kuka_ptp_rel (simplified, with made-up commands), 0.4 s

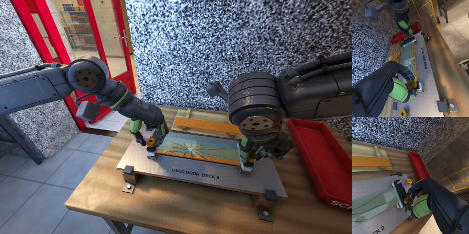R joints 143 22 -118 123 105 -91 137, 373 -129 132, 0 1 -100, 61 -79 -1, 19, tips 16 30 124, 24 65 125, 6 63 125, -10 40 63, -21 39 57. L joints 115 60 -93 121 116 -63 -9, 373 139 132, -1 1 -100, -34 94 1, 22, tips 15 -26 124, 24 -63 125, 6 -64 126, -10 -40 66, -21 -39 60. Torso joints 296. Base. Camera 106 17 429, 79 15 -59, 18 -98 0

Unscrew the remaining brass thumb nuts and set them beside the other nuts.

R: PTP_REL {A1 -1.29, A2 16.01, A3 3.01, A4 10.43, A5 -15.35, A6 13.18, A7 -33.53}
R: GRIP(4.0)
R: SET_thumb({thumb_x -1.6, thumb_y -7.4, thumb_z 3.6})
R: SET_index({index_x 0.8, index_y 2.1, index_z 0.7})
R: SET_middle({middle_x 0.3, middle_y 2.9, middle_z 0.9})
R: SET_ring({ring_x 0.1, ring_y -0.2, ring_z -4.0})
R: SET_little({little_x 0.6, little_y 1.1, little_z -2.3})
L: PTP_REL {A1 10.35, A2 -3.26, A3 -6.44, A4 11.50, A5 -24.24, A6 -5.29, A7 57.28}
L: GRIP(3.2)
L: SET_thumb({thumb_x 2.4, thumb_y -19.9, thumb_z -7.5})
L: SET_index({index_x -1.6, index_y 10.6, index_z -3.6})
L: SET_middle({middle_x -0.8, middle_y 10.0, middle_z -5.0})
L: SET_ring({ring_x 0.1, ring_y 0.1, ring_z -4.0})
L: SET_little({little_x 0.5, little_y 0.1, little_z -3.1})
SET_torso({t1 0.8})
